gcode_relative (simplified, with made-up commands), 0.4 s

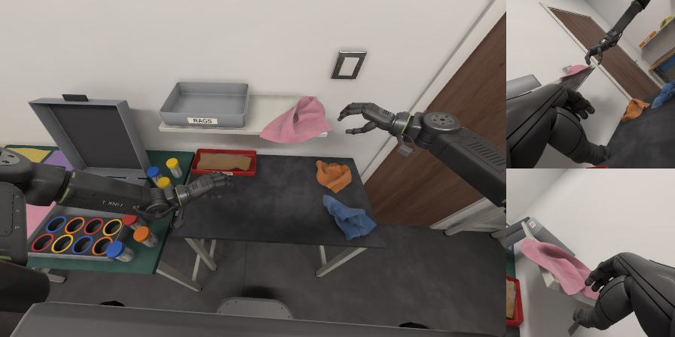R 607 -250 350, 38 58 -72, 40 60 69, 35, tips 12 16 104, 18 63 105, 3 63 105, -10 64 102, -23 66 92. L 455 119 182, 37 -60 -71, -37 60 -71, 49, tips 12 -9 105, 18 -70 106, 3 -71 105, -11 -72 102, -23 -73 92. Base. Camera 130 4 709, 63 4 -78, 6 -100 0

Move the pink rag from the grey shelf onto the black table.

T1 G91 G1 X0.0 Y-0.7 Z-0.6 A0.1 B-0.2 C0.2 S36.1
